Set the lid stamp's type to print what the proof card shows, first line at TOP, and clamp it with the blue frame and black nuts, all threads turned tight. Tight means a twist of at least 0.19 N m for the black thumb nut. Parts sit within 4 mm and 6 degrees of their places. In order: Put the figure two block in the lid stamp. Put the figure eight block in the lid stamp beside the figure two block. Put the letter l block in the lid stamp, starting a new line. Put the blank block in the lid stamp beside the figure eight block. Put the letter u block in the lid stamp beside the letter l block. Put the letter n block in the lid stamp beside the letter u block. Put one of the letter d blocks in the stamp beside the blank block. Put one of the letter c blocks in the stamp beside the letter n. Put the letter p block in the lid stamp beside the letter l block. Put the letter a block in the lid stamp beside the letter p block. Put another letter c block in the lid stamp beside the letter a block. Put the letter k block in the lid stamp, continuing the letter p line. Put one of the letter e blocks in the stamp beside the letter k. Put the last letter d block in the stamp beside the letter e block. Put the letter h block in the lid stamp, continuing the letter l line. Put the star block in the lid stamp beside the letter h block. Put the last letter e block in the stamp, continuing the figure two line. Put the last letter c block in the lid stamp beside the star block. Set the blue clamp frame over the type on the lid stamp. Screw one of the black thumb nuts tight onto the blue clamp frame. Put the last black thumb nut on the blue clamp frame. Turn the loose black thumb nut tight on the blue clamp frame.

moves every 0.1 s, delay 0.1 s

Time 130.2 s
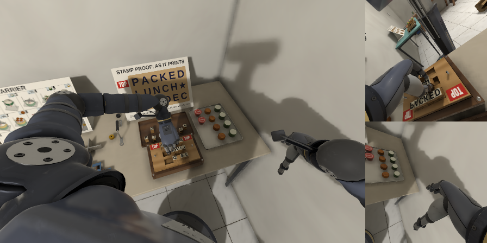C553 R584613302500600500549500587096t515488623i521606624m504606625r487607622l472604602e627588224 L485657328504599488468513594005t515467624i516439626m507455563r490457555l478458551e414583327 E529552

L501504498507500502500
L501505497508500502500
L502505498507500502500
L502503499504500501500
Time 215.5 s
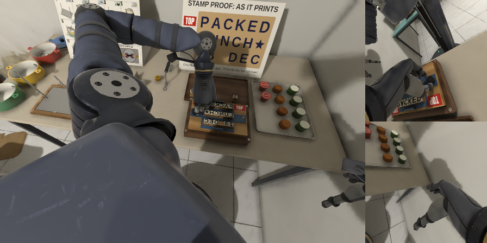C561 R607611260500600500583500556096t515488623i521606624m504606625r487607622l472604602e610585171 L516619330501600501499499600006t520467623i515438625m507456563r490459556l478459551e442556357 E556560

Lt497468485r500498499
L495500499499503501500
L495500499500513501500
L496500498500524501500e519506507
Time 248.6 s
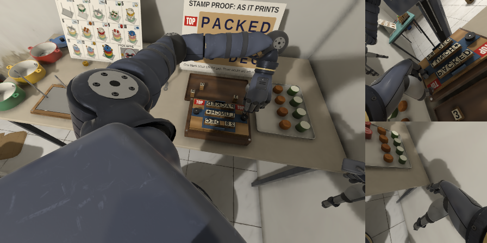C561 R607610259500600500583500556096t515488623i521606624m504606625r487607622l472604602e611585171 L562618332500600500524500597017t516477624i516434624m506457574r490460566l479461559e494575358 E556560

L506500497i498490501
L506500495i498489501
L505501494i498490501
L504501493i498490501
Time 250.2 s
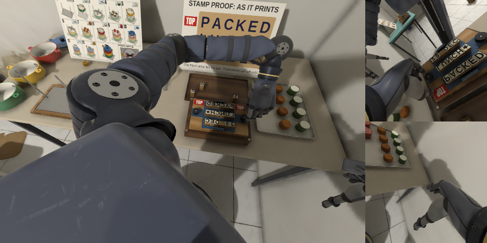C561 R607610260500600500583500556096t515488623i521606624m504606625r487607622l472604602e611585171 L562618326500600500524500597023t516478624i514422626m506457574r490460566l479461559e495575358 E556560

L494500502i501507499
L494500503i501508499
L494500504i502509499
L495500506i502509499
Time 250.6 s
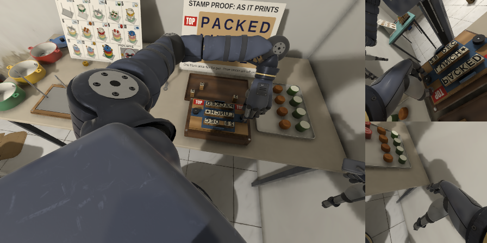C561 R607610260500600500583500556096t515488623i521606624m504606625r487607622l472604602e611585172 L560618326500600500524500597022t516478624i514424626m506457574r490460566l479461559e493575358 E556560

L496500507i502510498
L497500507i501511498
L499500508i501512498
L501499509i500512498
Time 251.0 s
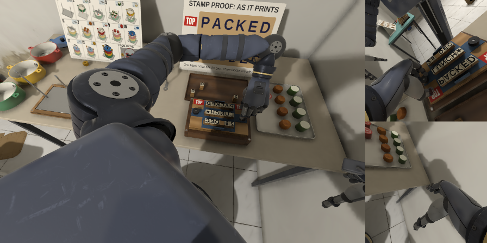C561 R607610260500600500583500556096t515488623i521606624m504606625r487607622l472604602e611585172 L558618328500600500524500597022t516478624i516425626m506457574r490460566l479461559e491575359 E556560

L502499509i500512498
L504500508i500513498
L506500508
L508499507i500513497
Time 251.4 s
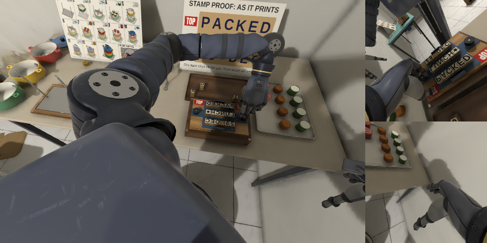C561 R608610260500600500583500556096t515488623i521606624m504606625r487607622l472604602e611585172 L558618331499600500524500597021t516478624i516428626m506457574r490460566l479461559e491575359 E556560

L509499504i499508498
L507500501i499495501
L505500501i499491502
L505499500
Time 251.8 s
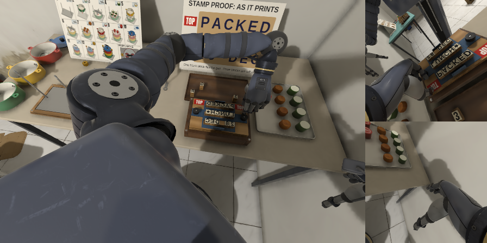C561 R607610260500600500583500556096t515488623i521606624m504606625r487607622l472604602e611585171 L561618332500600500524500597016t516477624i515436624m506457574r490460566l479461559e493575358 E556560

L505500499i499493501
L506500498i499492501
L505500497i499492501
Li499491501
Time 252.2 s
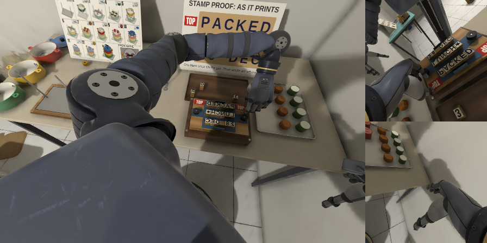C561 R607610259500600500583500556096t515488623i521606624m504606625r487607622l472604602e611585171 L563618332500600500524500597017t516477624i516434625m506457574r490460566l479461559e495575358 E556560

Li498490501
Li498489501
Li498489501
hold
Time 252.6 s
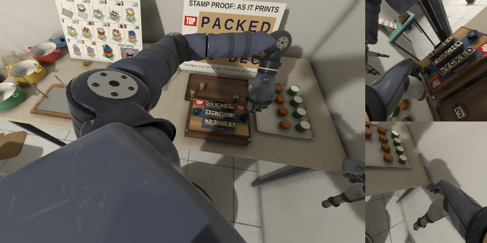C561 R607610259500600500583500556096t515488623i521606624m504606625r487607622l472604602e611585171 L563618332500600500524500597018t516477624i516431625m506457574r490460566l479461559e496575358 E556560

L501501496i498489501
L503501494
L504501493i498488501
L504500492i497487502
L502500492i498487502
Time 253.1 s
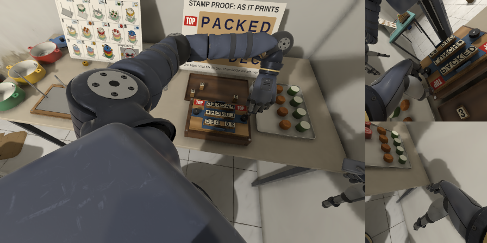C561 R607610259500600500583500556096t515488623i521606624m504606625r487607622l472604602e611585171 L565618331500600500524500597019t516478624i515431625m506457574r490460566l479461559e497575357 E556560

L501500491i498486501
L500500490
L498501490i499485501
L497501492
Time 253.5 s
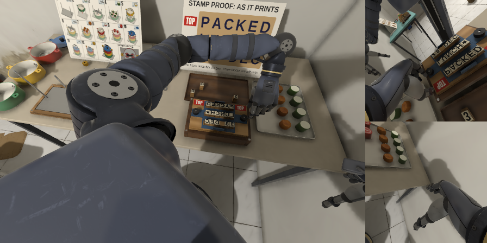C561 R607610259500600500583500556096t515488623i521606624m504606625r487607622l472604602e611585171 L566618329500600500524500597021t516478624i514427626m507457574r490460566l479461559e498575357 E556560

L496501493i500494500
L496500496i501507499
L495500497i501511499
L495500498
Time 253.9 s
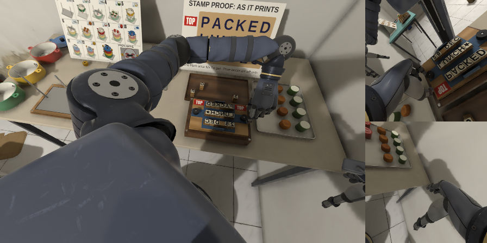C561 R607610260500600500583500556096t515488623i521606624m504606625r487607622l472604602e611585171 L564618326500600500524500597024t516478624i514421626m506457574r490460566l479461559e497576357 E556560

L494499499i501506499
L493499500i501505499
L493500501i502506499
L493500502i502506500
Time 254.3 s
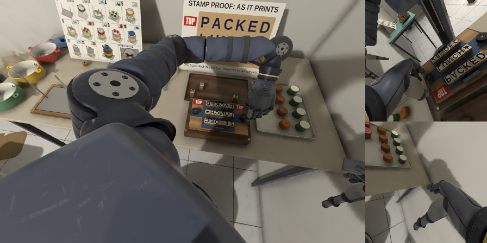C561 R607610260500600500583500556096t515488623i521606624m504606625r487607622l472604602e611585171 L562618326500600500524500597021t516478624i514426625m506457574r490460566l479461559e495576358 E556560

L494500503i502507500
L494500504
L494501506i502508499
L494501507i502510499
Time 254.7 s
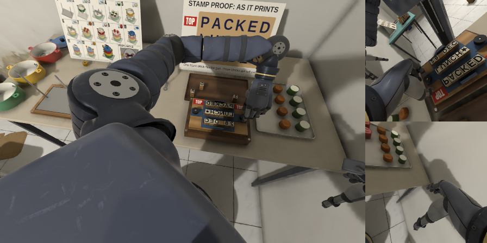C561 R607610260500600500583500556096t515488623i521606624m504606625r487607622l472604602e610585172 L560618326500600500524500597022t516478624i514424626m506457574r490460566l479461559e493576358 E556560

L495501508
L498500508i501512498
L500500509i501513498e499495502
L501501510
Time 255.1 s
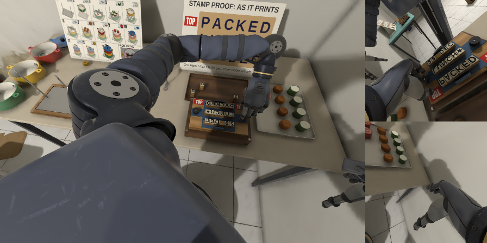C561 R607610260500600500583500556096t515488623i521606624m504606625r487607622l472604602e611585172 L558618328500600500524500597023t516478624i515423626m506457574r490460566l479461559e491576359 E556560

L502501510i501516497
L504500510i501519497
L505500510i501522496
L507501510i502525496
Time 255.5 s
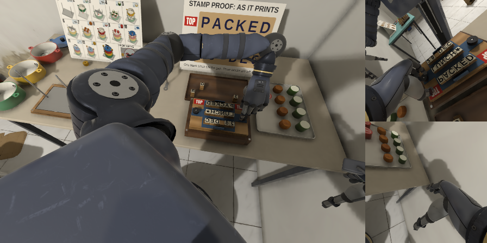C561 R608610260500600500583500556096t515488623i521606624m504606625r487607622l472604602e611585172 L559618330500600499525501597025t516478624i515418626m506457574r490460566l479461559e492575359 E556560

L500501500500500500500i502527495
Li502530494
Li502529493
L502500506
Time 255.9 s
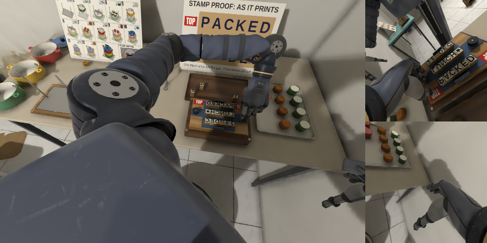C561 R607610260500600500583500556096t515488623i521606624m504606625r487607622l472604602e611585172 L558618328499600499526502597022t516478624i515424626m506457574r490460566l479461559e492575359 E556560

Li503527493
hold
Li504527493
Li504527493
